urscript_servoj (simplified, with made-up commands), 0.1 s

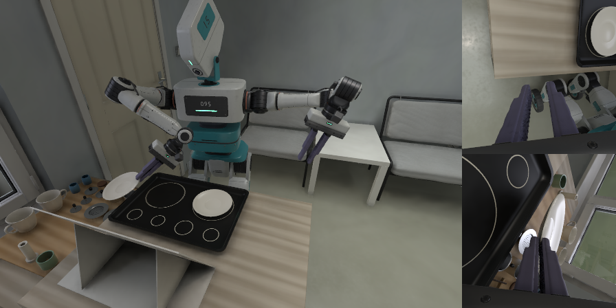R joints 115 11 -125 116 -98 104 -111, 440 -217 880, 39 -70 -60, 29 -52 80, 4. L joints 123 77 -100 86 -64 108 17, 401 427 1004, 0 -34 -94, 0 -94 34, 24. Torso joints 263. Base. Camera 1139 301 1438, -85 -16 -50, -17 98 -3
right: servoj([2.0075, 0.1845, -2.1764, 2.0170, -1.7157, 1.8085, -1.9446])
right: rq_move(248)
left: servoj([2.1423, 1.3493, -1.7469, 1.5043, -1.1113, 1.8859, 0.2882])
left: rq_move(207)
set_torso([0.263])
set_base([0.000, 0.000, 0.0000])

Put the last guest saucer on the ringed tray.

right: servoj([2.0229, 0.0005, -2.1611, 1.9442, -1.5883, 1.7831, -1.8698])
right: rq_move(254)
left: servoj([2.1418, 1.3508, -1.7470, 1.5049, -1.1108, 1.8848, 0.2874])
set_base([0.000, 0.000, 0.0002])
